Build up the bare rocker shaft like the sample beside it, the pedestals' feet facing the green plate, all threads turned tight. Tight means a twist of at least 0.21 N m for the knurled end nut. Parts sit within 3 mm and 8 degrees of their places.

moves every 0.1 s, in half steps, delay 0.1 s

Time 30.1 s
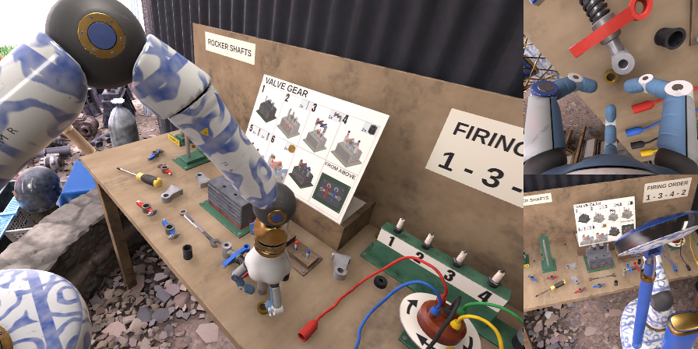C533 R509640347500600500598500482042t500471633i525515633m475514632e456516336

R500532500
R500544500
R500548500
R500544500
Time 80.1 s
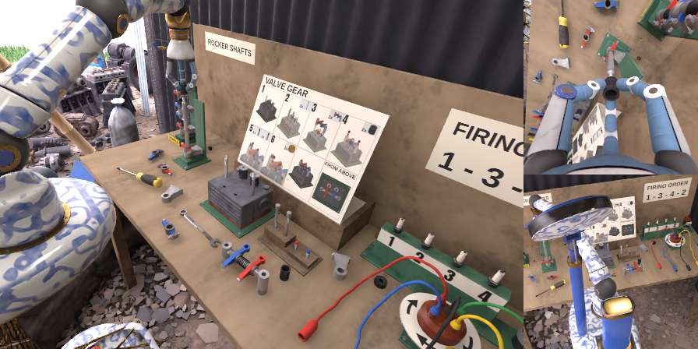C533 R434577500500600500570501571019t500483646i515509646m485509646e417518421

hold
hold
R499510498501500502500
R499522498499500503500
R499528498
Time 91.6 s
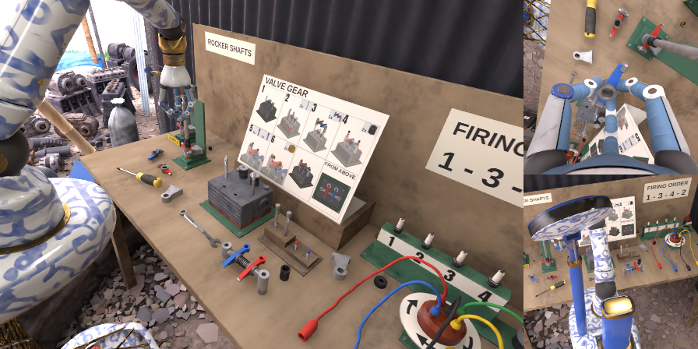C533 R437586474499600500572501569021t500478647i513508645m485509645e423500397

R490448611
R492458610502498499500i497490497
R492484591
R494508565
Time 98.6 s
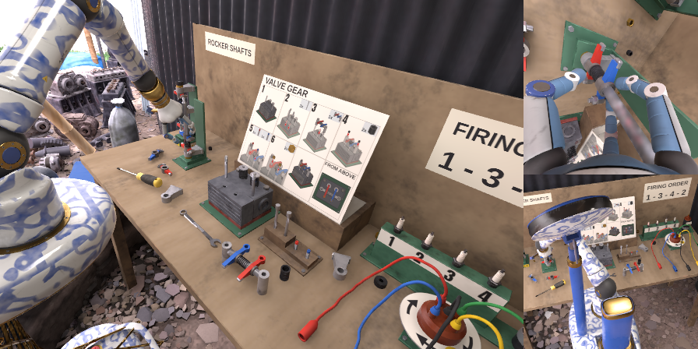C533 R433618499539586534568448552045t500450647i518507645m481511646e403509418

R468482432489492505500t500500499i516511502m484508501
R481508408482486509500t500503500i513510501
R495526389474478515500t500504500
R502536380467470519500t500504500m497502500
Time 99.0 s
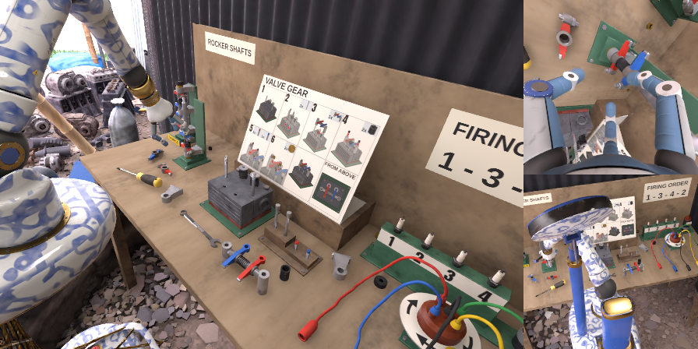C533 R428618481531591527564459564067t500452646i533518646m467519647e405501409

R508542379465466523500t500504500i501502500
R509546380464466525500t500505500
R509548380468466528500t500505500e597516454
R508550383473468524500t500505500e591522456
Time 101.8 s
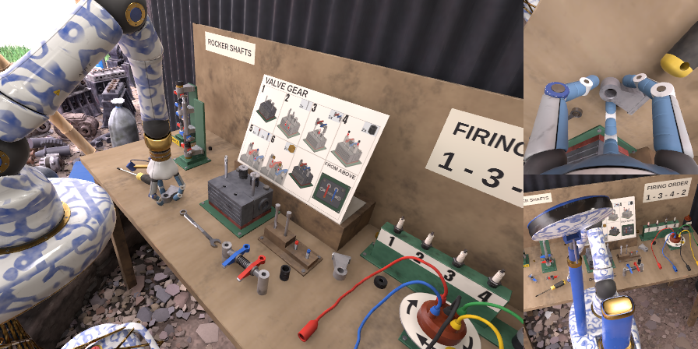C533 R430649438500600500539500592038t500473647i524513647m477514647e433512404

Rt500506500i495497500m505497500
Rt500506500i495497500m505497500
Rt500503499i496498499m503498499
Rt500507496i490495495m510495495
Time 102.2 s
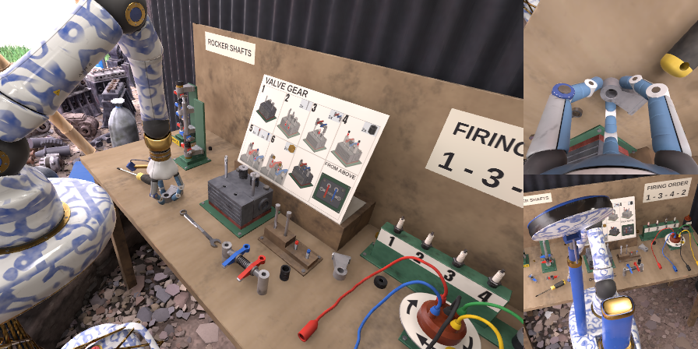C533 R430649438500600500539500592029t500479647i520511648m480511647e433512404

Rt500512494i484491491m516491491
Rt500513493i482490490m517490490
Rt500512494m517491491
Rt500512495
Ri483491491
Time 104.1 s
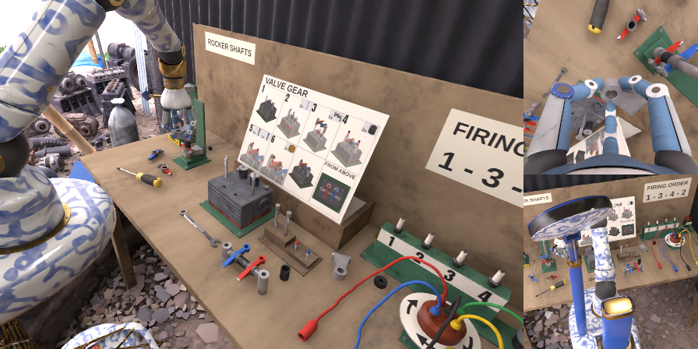C533 R437599470500600500557501582026t500480646i519511647m482511646e429503396

R496408583500522500500
R493412585502520499500
R490424592502516499500
R488440593502512499500
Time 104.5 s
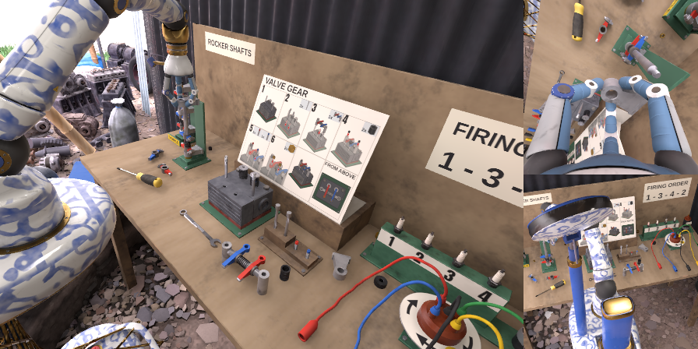C533 R435580488499600500568501573026t500480646i519511647m482511646e425509408

R491476579
R496508557
R501518531
R500512512
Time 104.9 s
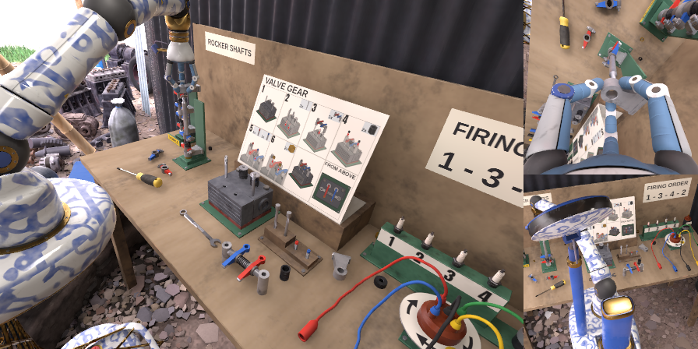C533 R434579500499600499570501571026t500480646i519511647m482511646e421520420

R500504500
hold
R502500499
hold
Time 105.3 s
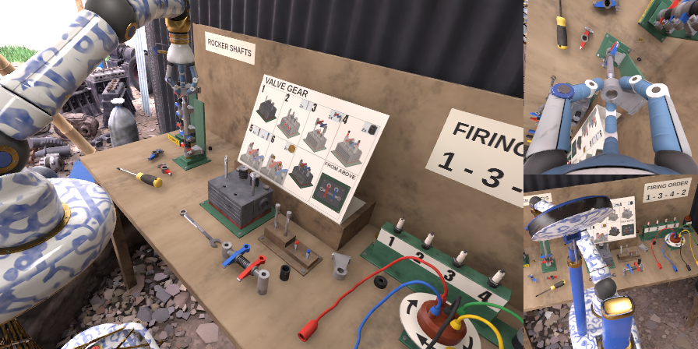C533 R434580500500600500570500571026t500480646i519511647m482511646e421520420

hold
hold
R499508498504502495500
R497518495507502493500
R496524493
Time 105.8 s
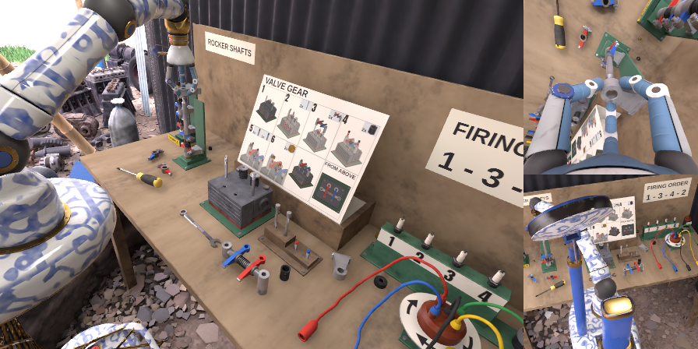C533 R434582500502600502571497571026t500480646i519511647m482511646e421517418

R498526497
R500530500
R502528499
R502526499e510508501
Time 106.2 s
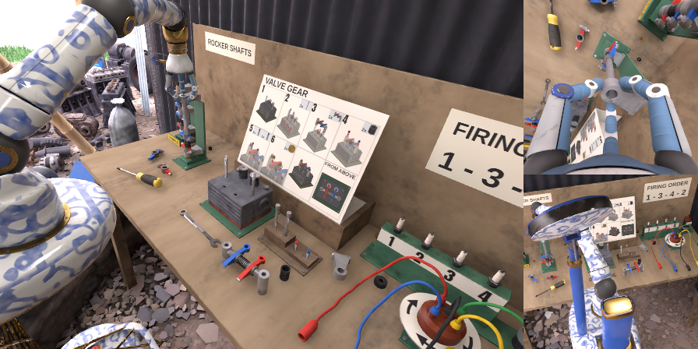C533 R434588500503600503571496571026t500480646i519511647m482511646e422517417

R500524500e510508501
R500516500
hold
Rt500510495i482492490m517492491
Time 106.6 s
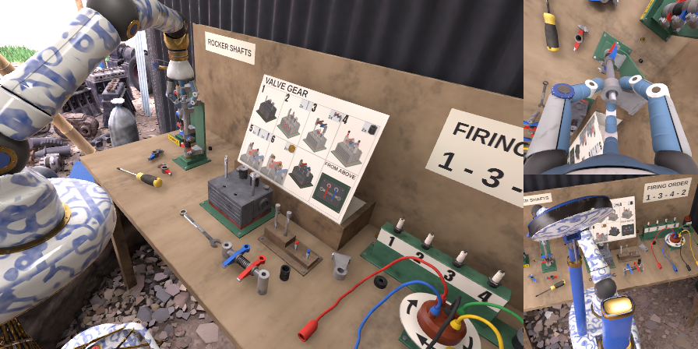C533 R434592500503600503571496571026t500480646i519511647m482511646e424518417

hold
hold
hold
Rt500495499i489495495m511495495
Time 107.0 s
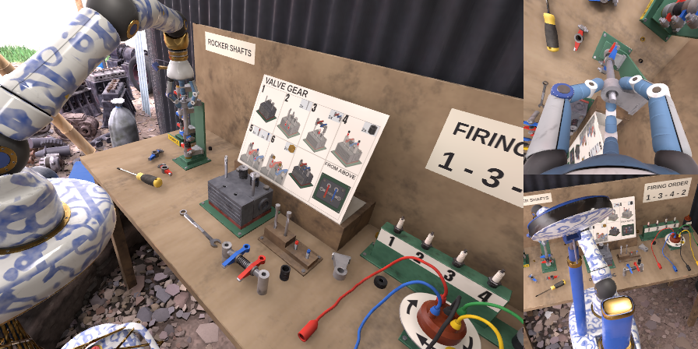C533 R434592500503600503571496571026t500480646i519511646m482511646e424518417

Rt500496498
Rt500496498
Rt500495499
Rt500491501
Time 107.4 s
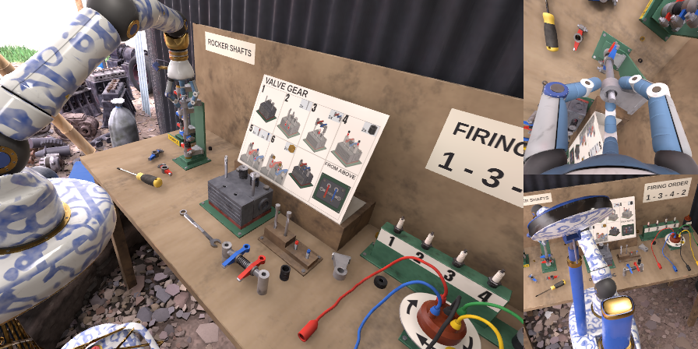C533 R434592500503600503571496570029t500475644i520510646m482510646e424518417

Rt500489502i490497496
hold
hold
hold
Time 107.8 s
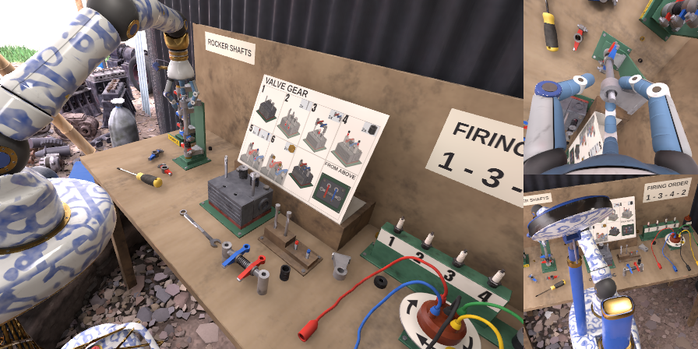C533 R434592500503600503571496570037t500464645i520510646m482510646e424518417

R496514498508500490500
R495530496518500479500
R494544494527500471500
R494552494532500468500
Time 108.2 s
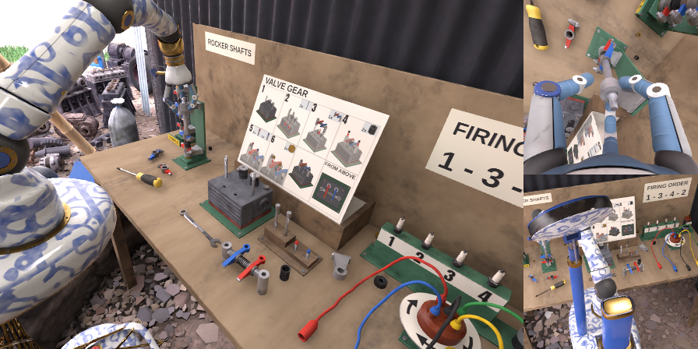C533 R434597500516598514569479569036t500464646i520510646m482509646e421512413

R494556494533498467500
R494556494533498467500
R494560494529498474500
R492560495520500483500e450504525
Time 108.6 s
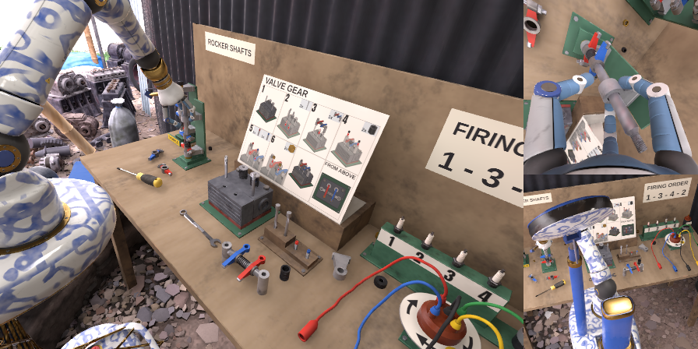C533 R434609500536586536561449561036t500464646i520510646m482509646e409506413

R495552496509500492500e471514526
R496542498
R496530498
R496524498
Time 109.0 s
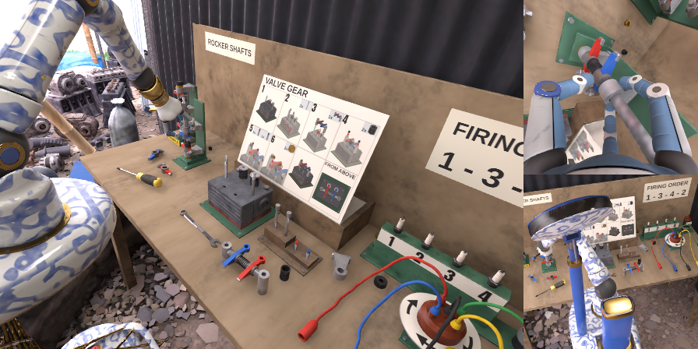C533 R434618500539583539559445559036t500464646i519510646m482509646e405509418

R496516498
R496510498
hold
hold
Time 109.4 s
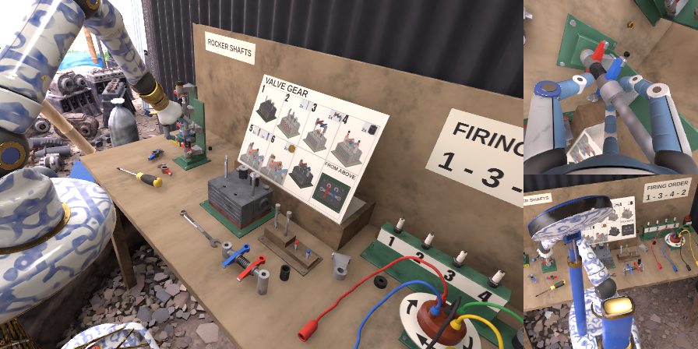C533 R434620500539583539559445559037t500464646i519511646m482510646e405510419

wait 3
Rt500498500i495498498m506498498
Rt500501500i499500500m501500500
Rt500499500i501500500m499500500
R497500499t500499500i501501500m499501500
R499482498t500497500i502501499m499501499
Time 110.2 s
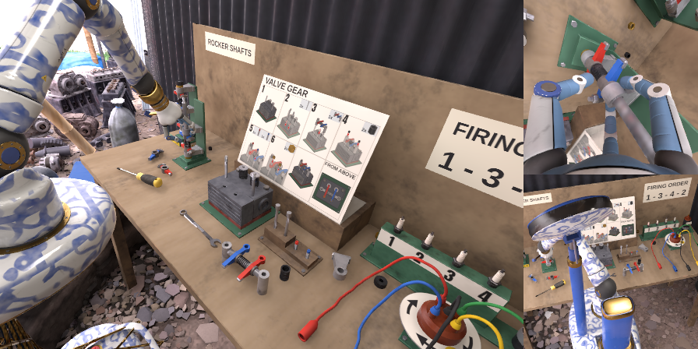C533 R434621500539583539559445559040t500463646i521512646m480511647e405510419

R497462495t500496500i502501500m499501499
R482452479t500497500i503502500m498502499
R462454463497496499500t500499500m498501500
R444466457481472493500t500502500i506504500m494503500
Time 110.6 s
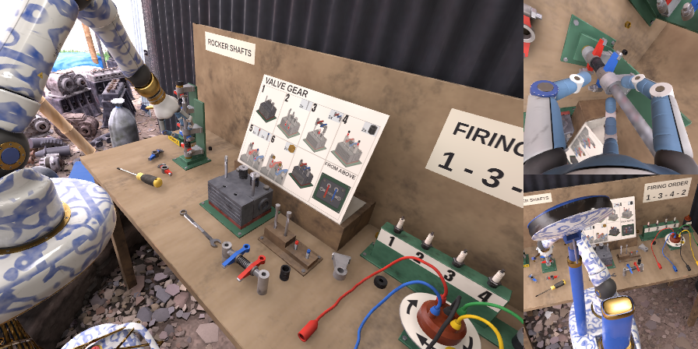C533 R430612496539583539558445560046t500460646i524513646m478513646e403503413

R436480460464444488500t500503501i507505501m491505501
R437500479455428489500t500503501
R441518497453420490500t500503500i504502500
R449530514454418491500t500502500
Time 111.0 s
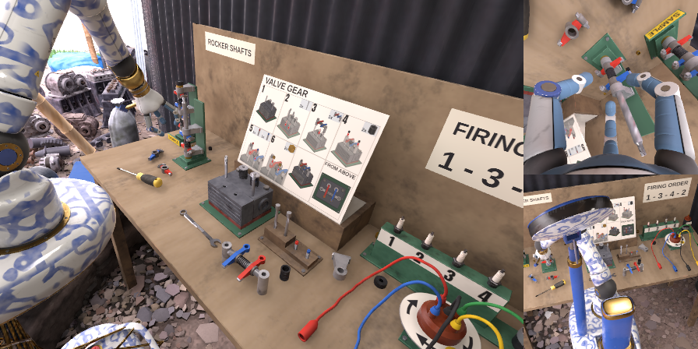C533 R416611490530590530517464592055t500463646i530518647m470517647e407502410

R457534523458416494500m499501500
R462538527460414497500e553564542
R469540529464412499500e551572543
R473542532469412503500e544578543
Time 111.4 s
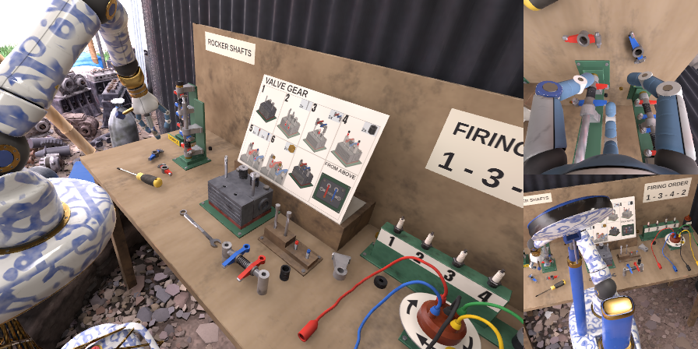C533 R408619495518597517457492590056t500464646i531518646m469518647e417515419

R471544533472412504500e533584543
R472548534474410507500
R473552536478412510500
R477554534483428511500
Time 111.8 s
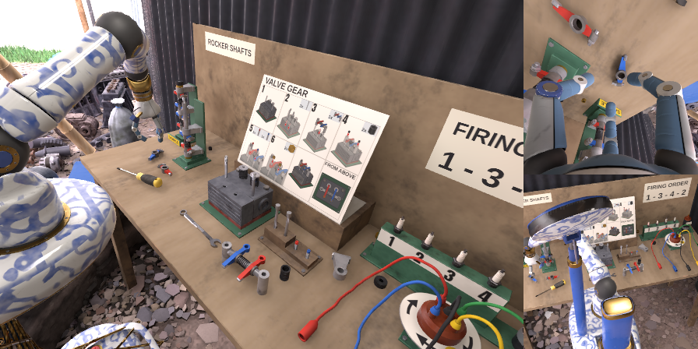C533 R402629502505600504411502546056t500464646i531518646m469518647e422534428

R481552529489446509500
R489540519496470505500
R495524510
R498510504
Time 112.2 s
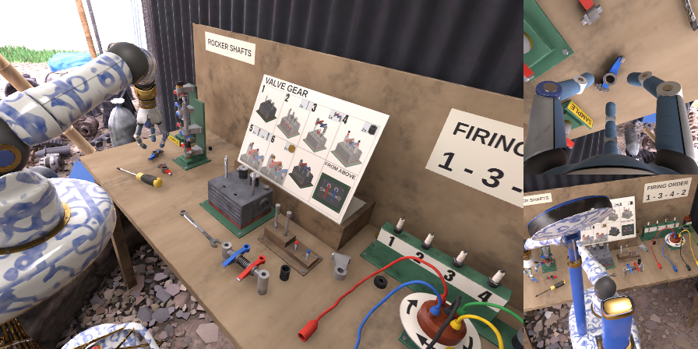C533 R399638507499600500403500523056t500464646i531518646m469518647e420546433

hold
hold
hold
hold
R497518499500498500500i498499500m502499500
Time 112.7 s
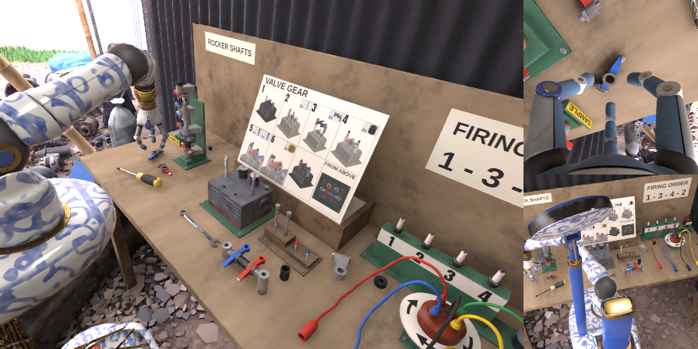C533 R399638507500600500403500523056t500464646i531518646m469518647e419546433

R493536500500496500500t500505499i493496498m508496498
R493544500t500501500i498499500m502499500
R497540499t500506499i493496498m507496498
R499530498t500499501i502502501m497501501
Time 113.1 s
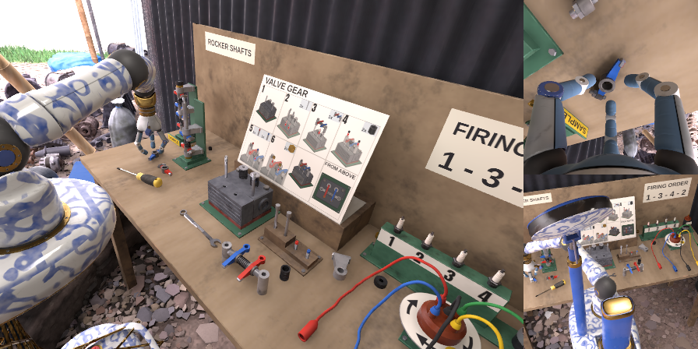C533 R397646507500600500402500521047t500467646i527515646m473516646e418551435

R500518500
Rm496502501
hold
Ri501500500
hold
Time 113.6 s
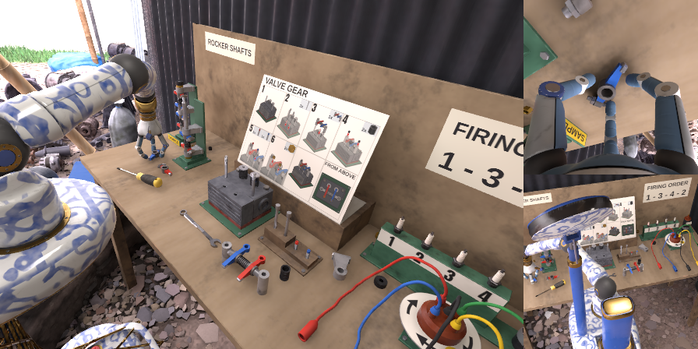C533 R397649507500600500402500521051t500466647i529517646m471517647e418552435

Rt500503500i498498500m503499500
Rt500505500i496498500m504498500
Rt500505500i496498500m504498500
Rt500505500i496498500m504497500
Rt500505500i496498500m504497500
Rt500505500i496498500m504498500
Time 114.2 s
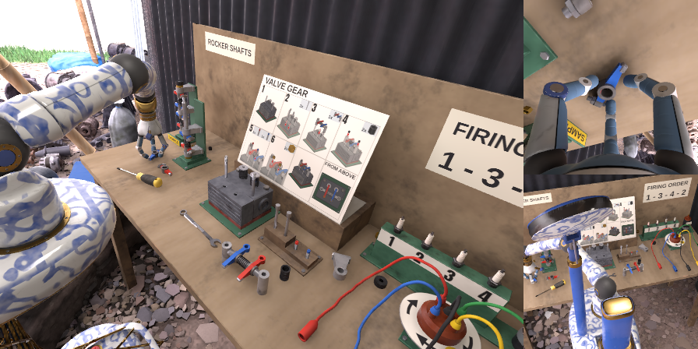C533 R397649507500600500402500521040t500472647i525514646m475514647e418552435

Rt500505500i496498500m504498500
Rt500505500i496497500m504498500
Rt500505500i496497500m504498500
Rt500501500i496497500m504497500
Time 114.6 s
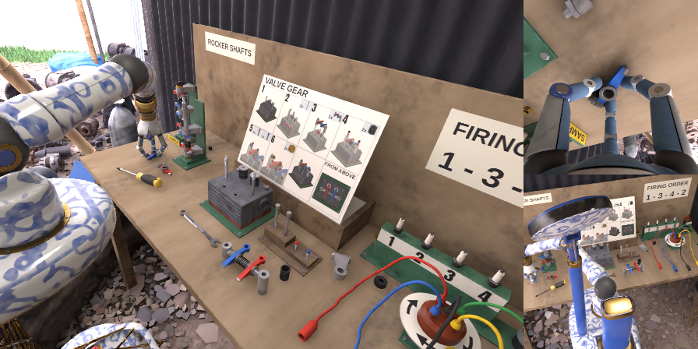C533 R397649507500600500402500521030t500478647i520512647m480512647e418552435

Rt500503499i498498499m503498499
Rt500508496i492495496m508494496
Rt500514494i487492493m513491493
Rt500515493i487491493m514490492
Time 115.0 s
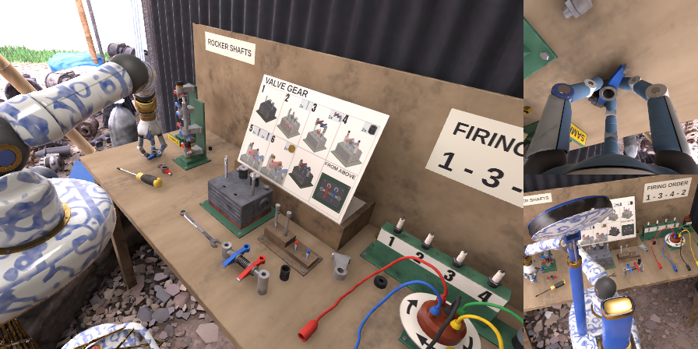C533 R397649507500600500402500521024t500479647i516510645m483511646e418552435

Ri492492495m511489493
Ri494492496
Rt500514494m510489493
Rm510488493
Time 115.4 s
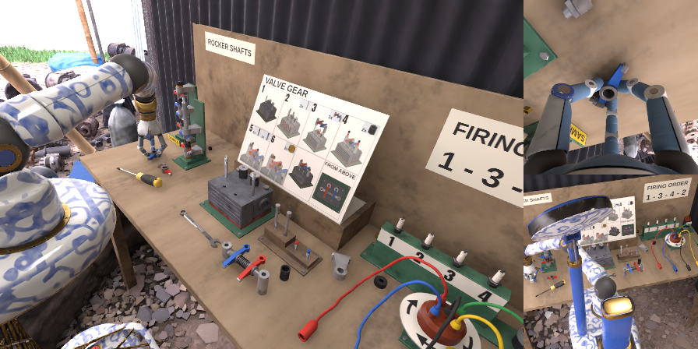C533 R397649507500600500402500521021t500479647i513510644m485511645e418552435

hold
R500496500i494492496m509488494
R500482500
R500462500500502500500i495491496m508487494
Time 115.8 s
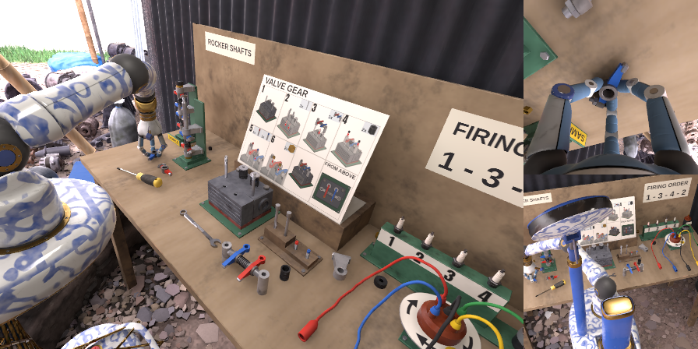C533 R397648507500600500402500521021t500479647i513509644m485511645e418551435

R503426498500516500500
R508398497500536500500e507440481
R514384496500560500500e506436480
R521386496498580501500
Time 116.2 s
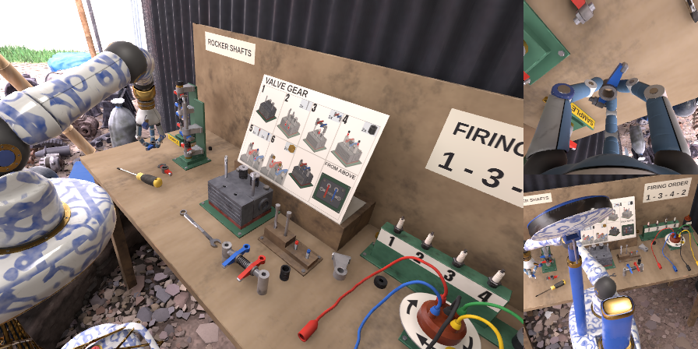C533 R399631507500600501408500539022t500478647i514509644m485510645e419540432

R524394497498590501500t500515493i496492497m507487494
R526404495498592501500
R530410495500592500500
R534412494500592500500i498492497m507486494
